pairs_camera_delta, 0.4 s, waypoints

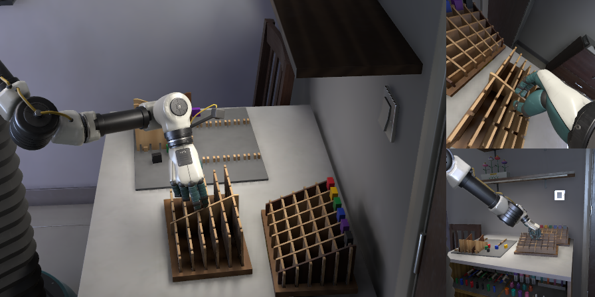R -54 120 1631, 17 79 58, 15 56 -81, 16, tips 15 31 124, 24 62 125, 6 62 125, -10 40 66, -22 39 60. Base. Camera 1067, -1 -85 -53

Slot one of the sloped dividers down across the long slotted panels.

position x=+1 y=+9 z=+6 rotation rx=+0.1 ry=-0.1 rz=+0.0 grip=+1 thumb thumb_x=+0 thumb_y=+0 thumb_z=+0 index index_x=+1 index_y=+2 index_z=+1 middle middle_x=+0 middle_y=+0 middle_z=+0 ring ring_x=+0 ring_y=+0 ring_z=+0 little little_x=+0 little_y=+0 little_z=+0 | base forward=+0 left=+0 turn_left=+0.0
